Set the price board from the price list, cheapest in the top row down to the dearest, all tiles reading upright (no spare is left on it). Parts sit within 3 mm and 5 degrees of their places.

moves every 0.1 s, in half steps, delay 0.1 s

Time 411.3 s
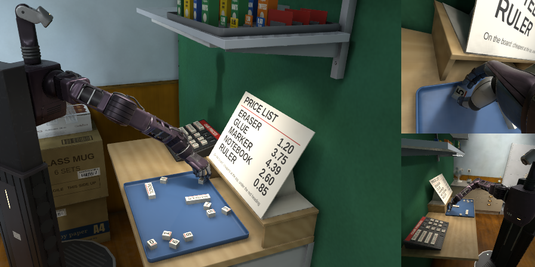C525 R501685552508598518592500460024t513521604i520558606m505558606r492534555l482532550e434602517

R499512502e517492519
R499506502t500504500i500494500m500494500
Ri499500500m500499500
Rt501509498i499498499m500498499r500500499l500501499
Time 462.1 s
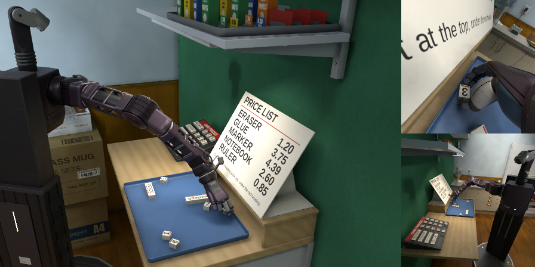C525 R522689502527596513542500409028t512519604i520559605m505561605r492533556l483533550e451600509

Rt500503500i500495500m500496500
Rt500498500i500495500m500501500
Ri499495500
Rt501505499i499499499m500498499
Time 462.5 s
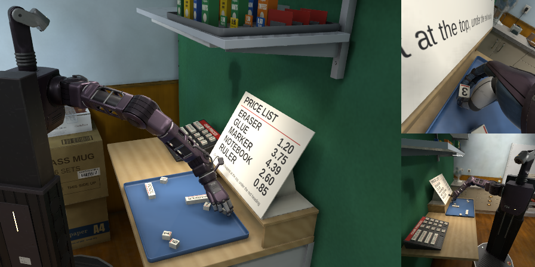C525 R522689502527596513542500409026t512518604i520554606m505560605r492533556l483533550e451601509

Rt501512498i499498499m500495499r500500498l500500498
Rt501510498i500499499
R496498505t501506499m500497500r500500497l500500498
R495498506t500507499i499496499m500496499l500500498
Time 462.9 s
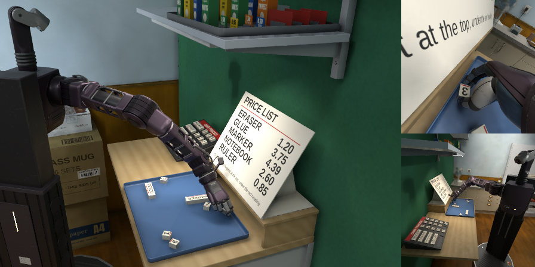C525 R522689502527596513542500409023t513521604i520555605m506559605r492533554l482533548e451601509

Rt500508499i499495499r500500498
Rr500500498l501500498
Rt500509498m499495499r500500498
Rr500500498l500500498
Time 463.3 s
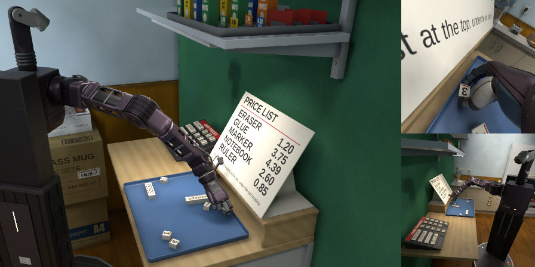C525 R522689503527596512542500409023t513521604i520555605m506558605r492533551l483533546e451601509

R496498502
R492498501r500500498l500500498
R483498499
R475498496
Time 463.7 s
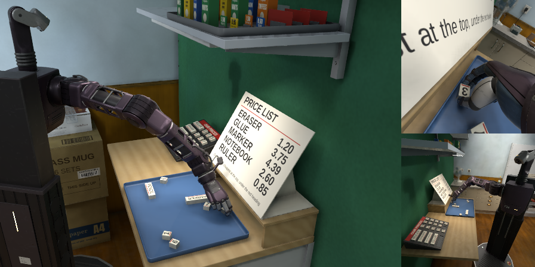C525 R521689502527596512542500409023t512521604i520555605m505558605r492533549l482533544e451600509

R469498493
R467498494t500510498i500495499r500501499l500501500
R471498495m500495498
R478498498
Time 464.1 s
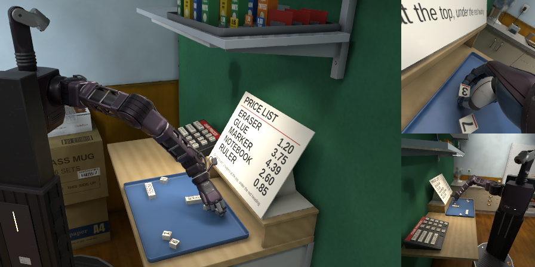C525 R515689501527596513542500409023t512521604i520555605m505558605r492534548l482534544e448598504

R487498500m500494498r499501499l500501499
R493498502t500511497i499495498
hold
Rr500501500
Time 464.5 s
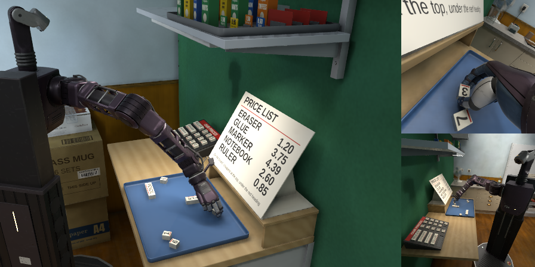C525 R513689501527596512542500409022t512521604i520554605m505558605r491535547l482535543e447598503

Rt501512497i499495499
Rt501509498i499496499m500496498r500501500
Rt500503500i500499500m500498500r500500499
Rt500499500i500501500m500501500r500499500
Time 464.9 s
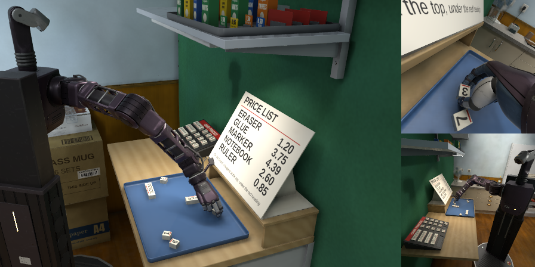C525 R513688500527596513542500409023t512521604i520555605m505558605r492535547l482535543e447598503

Rt500497500i500503500m500503500
Rt500495500i500505500m500505500
hold
Ri500505500m500502500r500500502l500499502
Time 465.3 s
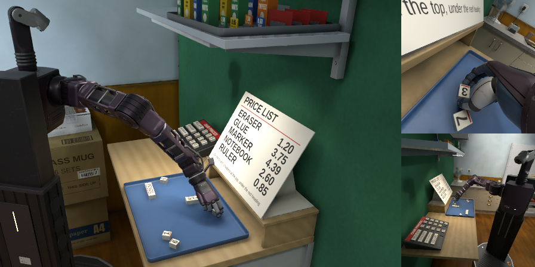C525 R513688500527596512542500409031t512517604i520559605m505562605r492534547l482535543e447598503

Rt501499500r500499503l500499503
R498496503t501500500r500499506l500499505
R498478503i500501500
R496460499499498502500t500502500r500500505l501499504
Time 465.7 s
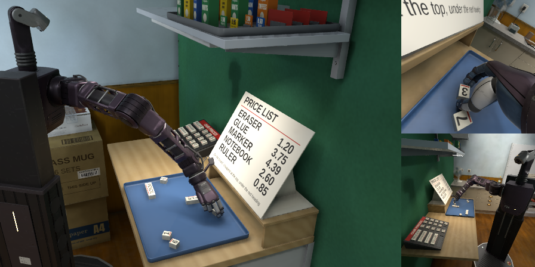C525 R513688501527596512542500409035t512515605i520562605m505563605r492533552l482533547e447598503

R488452496497496513500t501507499i500497500m500498500r500501502
R481460495494494526500t500501500i499500500m501500500r500501502
R496484502493492531500t500505500i500497500m500497500r500501500
R515508510496494525500t500498500i500500501m500499500r500500501
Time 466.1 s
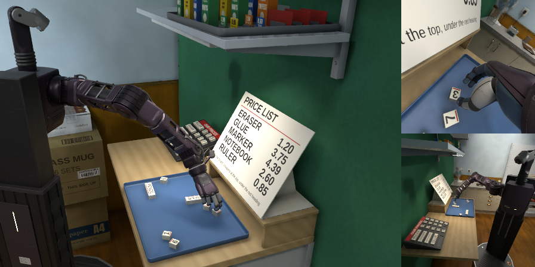C525 R511680499513599510545503411030t513519604i520561605m505562605r492534555l482533550e447590504

R520512511497496513500i501500500
R509506507498498506500i500501500
R499498502
hold
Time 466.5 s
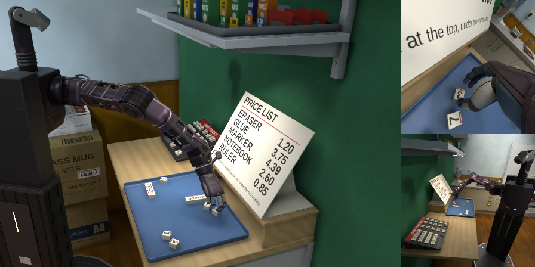C525 R514682501506599509546505412031t513518604i520561605m505561605r492534556l482533550e450592507

hold
R499504504500488500500
R499508504500476500500
R498510503500466500500
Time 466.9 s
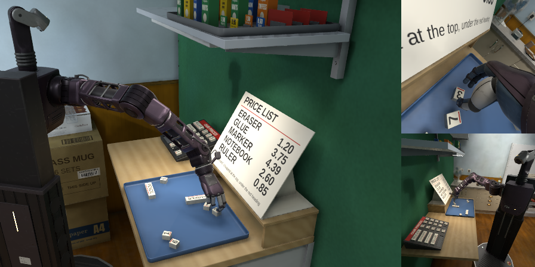C525 R514683501505599510553505415031t513517604i520561605m505561605r492534556l482533550e449592507

R498510503501468498500
R498518503501480498500
R500526503t500504500i500495500m500495500
R500522503498498499500
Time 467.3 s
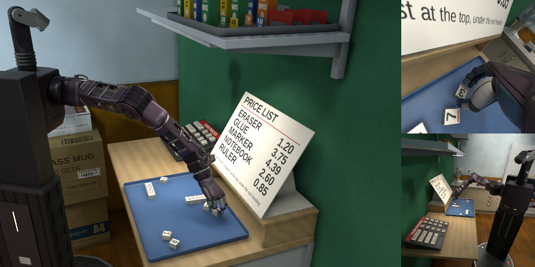C525 R514686501504599511565506424031t513517604i520561605m505561605r492534556l482533550e449592506

R498512503t500504500i500494500
Rt500504500i500494500m500495500
Rt500502500i500498500m500499500
Rt500507499i499496499m500497499r500500498l500500499
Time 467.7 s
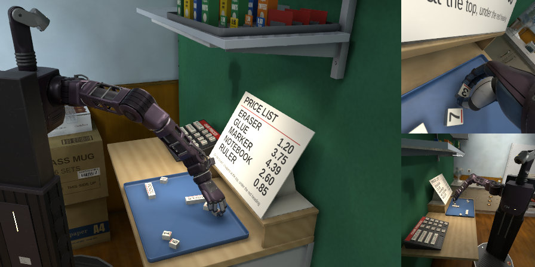C525 R514688501505599510565505424023t513520604i520556606m505556606r492534556l482533550e450595507

Rt501513497i499495498m500495498l500500498
Ri499494498r500500497
R499490502t501514497i499492498m500493498l501500498
R499472502r500500498l501500498
R498446503502488501500t501514496r500500498
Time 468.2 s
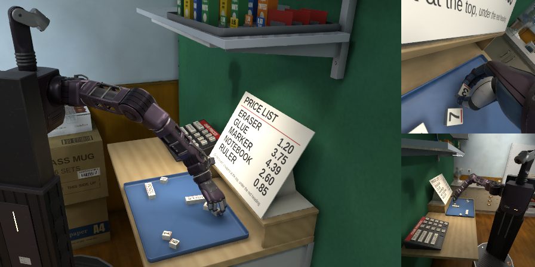C525 R514687501505599510565505424021t513521604i520555606m505556605r492534553l483533547e449594507

R495422506506464505500r500500498l500500498
R487412523509438507500
R473416550509420507500r500500498l500500498e458438469
R463438575509410507500e456464465
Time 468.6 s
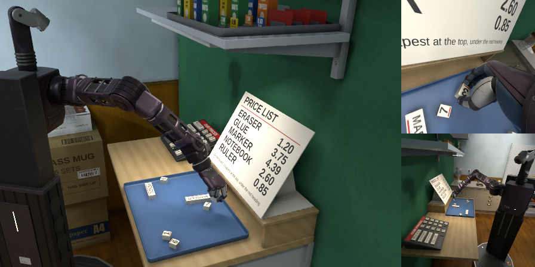C525 R511671505496599515587511452021t513521604i520555606m505555605r492534550l483533545e442581501

R459462590509404507500r500500498l500501499
R458482594508402506500
R459494596506404505500
R462500595506404502500r499501499l500501499
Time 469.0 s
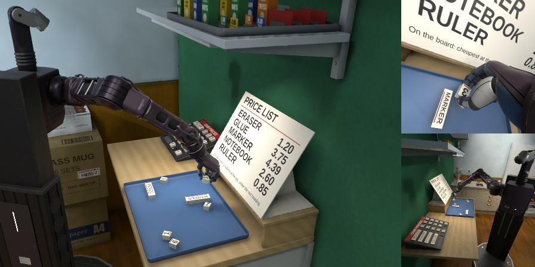C525 R503666522482598512598516514021t513522604i520555606m505555605r492534549l482534544e435584493

R464504597504402501500
R465506595503402500500
R465508592500402497500
R466508591499402494500r500501499l500501500
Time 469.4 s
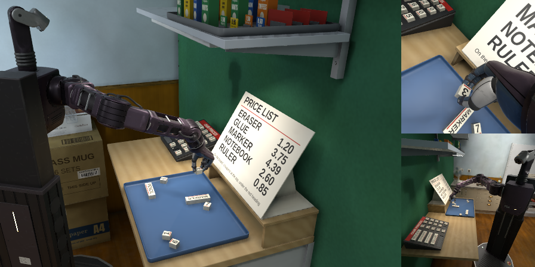C525 R497667537478598501574516565021t513522604i520555606m505555605r491534548l482534543e435595492

R466508591498404493500
R464508589499406492500
R466510588497406490500
R465510585497406488500
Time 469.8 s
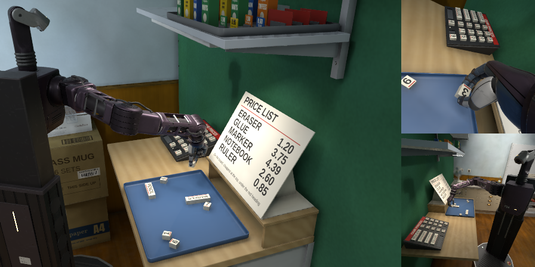C525 R491669556489599487512514598021t513522604i520555606m505555605r491535547l482535543e444604500

R465510585496406486500
R463508585495406483500
R463506585495406483500
R461506587495408483500
